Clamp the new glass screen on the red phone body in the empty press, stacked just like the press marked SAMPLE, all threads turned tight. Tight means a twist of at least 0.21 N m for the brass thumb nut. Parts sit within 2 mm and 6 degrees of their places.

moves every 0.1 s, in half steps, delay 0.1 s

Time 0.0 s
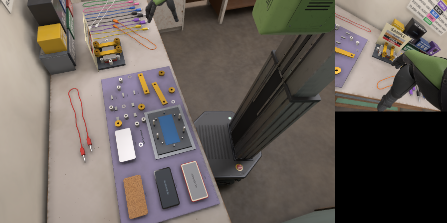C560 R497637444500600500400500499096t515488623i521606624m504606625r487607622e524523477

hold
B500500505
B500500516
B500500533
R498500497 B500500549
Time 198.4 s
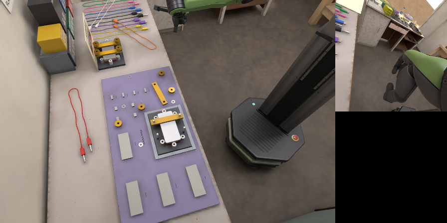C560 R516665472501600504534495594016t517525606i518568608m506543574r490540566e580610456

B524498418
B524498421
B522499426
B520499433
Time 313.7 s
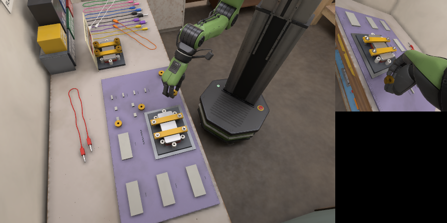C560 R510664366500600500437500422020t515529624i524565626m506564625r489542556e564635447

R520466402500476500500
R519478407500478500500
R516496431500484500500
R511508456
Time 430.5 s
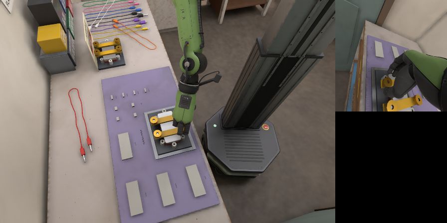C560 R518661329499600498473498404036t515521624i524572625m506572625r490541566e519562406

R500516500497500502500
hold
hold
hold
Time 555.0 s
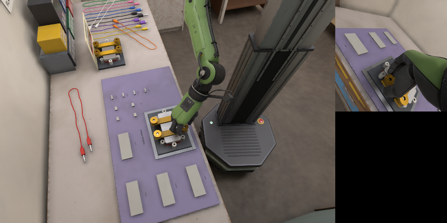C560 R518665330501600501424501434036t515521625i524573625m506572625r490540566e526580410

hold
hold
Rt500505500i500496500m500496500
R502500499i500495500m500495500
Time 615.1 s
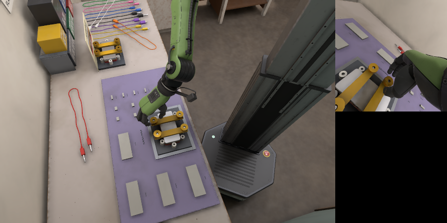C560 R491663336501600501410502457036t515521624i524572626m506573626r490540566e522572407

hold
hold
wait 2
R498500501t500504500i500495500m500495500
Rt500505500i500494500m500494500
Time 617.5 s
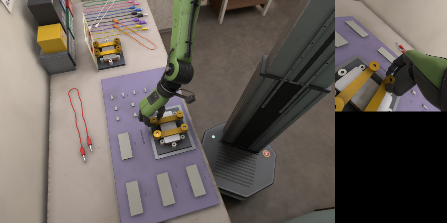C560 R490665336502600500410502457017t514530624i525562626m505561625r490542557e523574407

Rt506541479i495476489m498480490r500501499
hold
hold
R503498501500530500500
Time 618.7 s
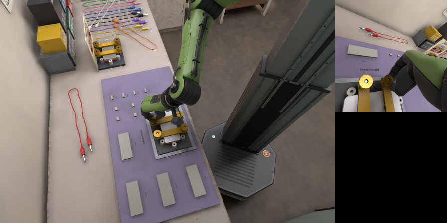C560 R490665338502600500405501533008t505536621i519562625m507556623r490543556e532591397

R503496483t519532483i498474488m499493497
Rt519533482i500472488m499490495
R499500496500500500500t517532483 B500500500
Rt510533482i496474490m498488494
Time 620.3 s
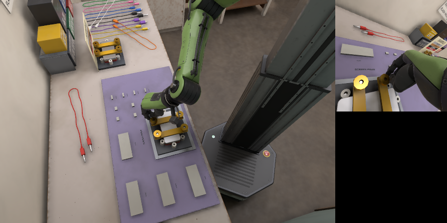C560 R490665340501600502407500536000t514553613i526566627m505563625r490542562e532591397

Rt502456510i498505499
Rt504451511i498500499m501502500
Rt507453508
Rt503492502m501500500
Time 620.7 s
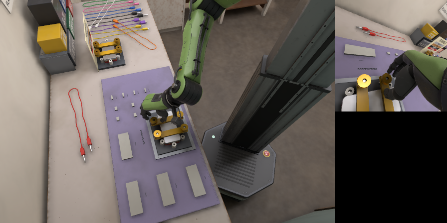C560 R491665338501600501406501535047t515511624i524574626m505573626r490541566e533591397

Rt499512501
R499502506t499519501i500499499m501499499
Rt499513500
R503498501
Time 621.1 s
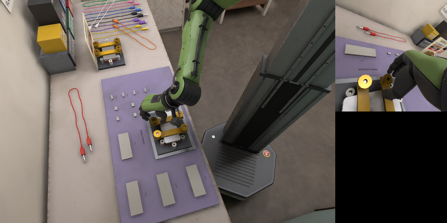C560 R490665338502600501406501535041t515516625i524572626m506572625r490541566e532591397

Rt500505500
R496500498t500502500
hold
R500500500
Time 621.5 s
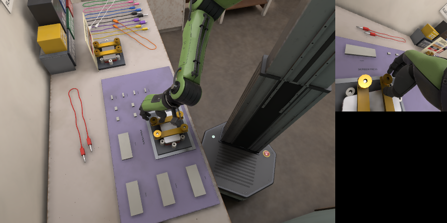C560 R490665338501600501406501535036t515521625i524572625m506572625r490541566e532591397

hold
hold
hold
Rt500499499
hold
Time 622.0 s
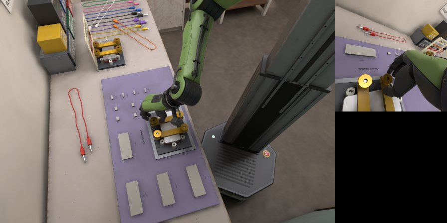C560 R491665338501600501406501535035t515522625i524572625m506572625r490541566e533591397

R499498496497484499500
R498494487497462499500
R498490487499450498500t500500501
R500492493500448500500
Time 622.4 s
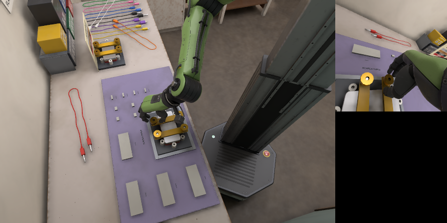C560 R490664337502600500402502518036t515521624i524572625m506572625r490541566e531589399

R502496499500448500500
R502498499500448500500
R502498499500448500500
R502500499497448499500
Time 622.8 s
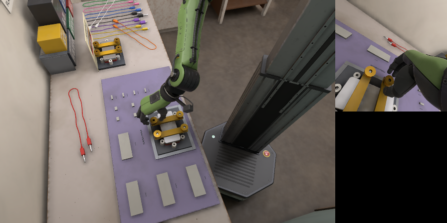C560 R490663336501600501402502481036t515521625i524572625m506572625r490541566e527581405

R500500500497448499500
R500500500500448500500
R500502500500450500500
R501504502498450501500
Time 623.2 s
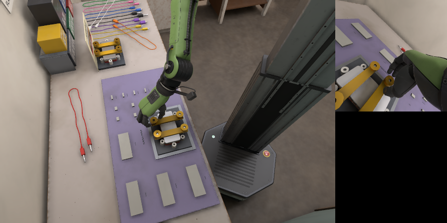C560 R490664336501600501416501446036t515521625i524572625m506572625r490541566e522572408

R501506502497448502500
R500504500495448503500
R500502500497464502500
R500500500498484501500
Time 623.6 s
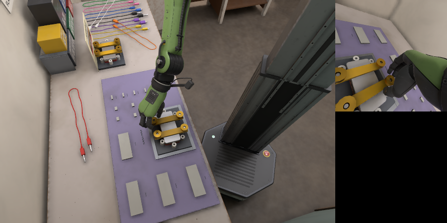C560 R490664336499600499440498420036t515521625i524572625m506572625r490541566e518566408

hold
hold
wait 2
R500502500
hold
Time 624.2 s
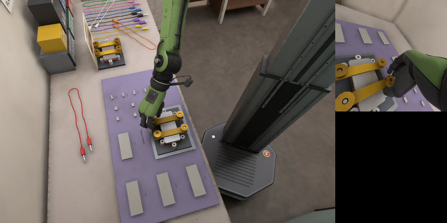C560 R490665336499600498443498418036t515521625i524572625m506572625r490541566e517565408

hold
R500500500
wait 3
Rt500503500i500499500m500499500
Rt500506500i500495500m500495500
hold
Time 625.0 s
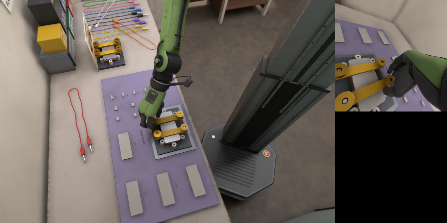C560 R490665336499600498443498418034t515523625i524572625m506571625r490541566e518566408

Rt500505500i500495500m500495500
Rt500505500i500495500m500495500
Rt500505500i500495500m500495500
R500500500t500500499i500495500m500500501
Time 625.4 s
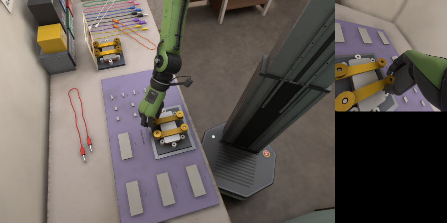C560 R490665336499600498443498418022t515528625i524565625m506566625r490541566e518566408

Rt500504498i499498499m500498499
Rt502522493i498491497m499490496r500500498
Rt504537485i497484494m499483492r500500497
Rt503533487i498485495m499484493
Rt503533485i497484494m500484492r500500497
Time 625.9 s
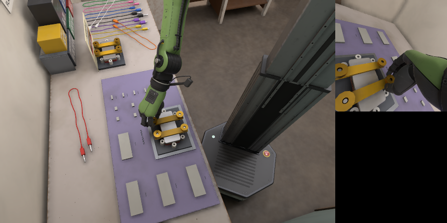C560 R490665336499600498443498418018t516531624i524563625m506564625r490541564e518566408

Rt503533485m500483492r500500497
Rt503534484i497483493
Rt504538481i497481492m498480490r500500497
Ri497480492m498480490
R499500498502522499500t504540479i497480492m499479490r500501497
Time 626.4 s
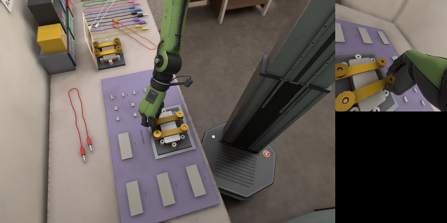C560 R490665336499600498443498418017t516531624i524563625m506564625r490541560e518566408

R497500499505552497500
R497500499505574497500r500501498
R496500501503580498500
R497500502502582499500t510540479i497482493m498477489r500501499
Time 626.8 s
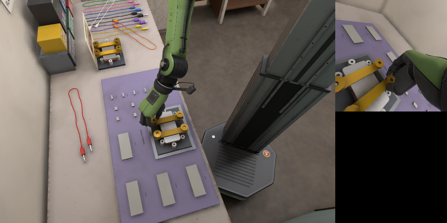C560 R491665336501600501422501438017t511531624i524561625m507565625r490542557e521570408

R496500505502582499500
R496500505502582499500t517540479i496485493m500478488
R496498505500582500500
R495498503501582502500
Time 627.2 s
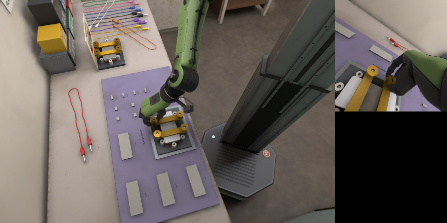C560 R491665335502600500401502490013t506532623i525559624m501563625r490543556e528583404

R497500502501582502500t517540479i496483493m501480490
R498500504504582502500t521540478m500479489
R499500498503580505500
R498498494503558505500t522539479i494480491m503488494
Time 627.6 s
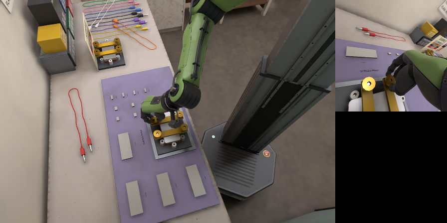C560 R490665336501600499411501545010t505534622i526561624m503558623r490543556e533594393

R497498495502528503500t523538479i493479490m505491496
Rt524536480i493476489
R492496488498502501500
R491498484t522535480i500476490m499495497
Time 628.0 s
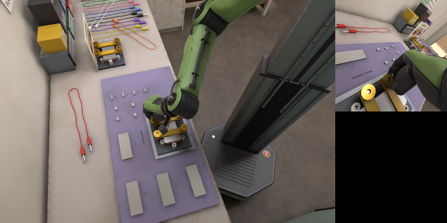C560 R491665338499600501425498566006t507537621i520563625m506553621r490543556e535598387

Rt511532482i504484493m500496497
R497502495500500500500t510534481i502481492m500493497
R493502490t509534482i497479492m500491497
R494502487m499489495
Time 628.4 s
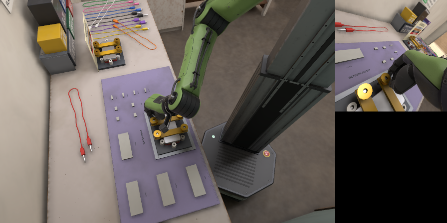C560 R492665340499600503426498567000t511545619i522558624m506553620r490543556e535598388

Rt505524486m497485493
Rt505524485i496482492m496483491
Rm496483492
Rt505524484
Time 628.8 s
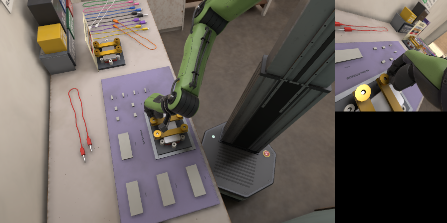C560 R491666340499600503426498567000t515551618i523556624m508556623r490543556e535597388

Rt507523484
R501500497500500500500t508522484i503483493m501484492
Rt508521484i504483493
Rt507521483i504484493m500485492
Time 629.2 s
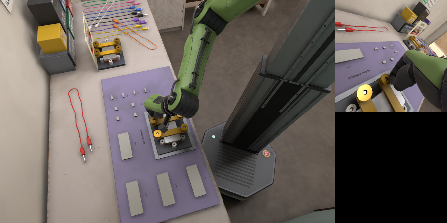C560 R491666340499600503426497567000t513552618i517555624m504555623r490543556e535597388

hold
Ri494489495
Ri495491496m495485493
Rt501521483
